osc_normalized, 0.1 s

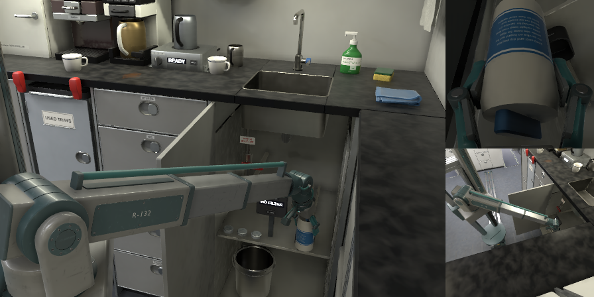R 801 509 622, 30 18 -94, -51 86 0, 65. Base. Camera 224 -635 1497, 20 89 -41, 98 -21 1

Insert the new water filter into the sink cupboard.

[0.038, 0.079, -0.008, -0.002, 0.001, 0.111, -0.14, 0.000, 0.000, 0.000]
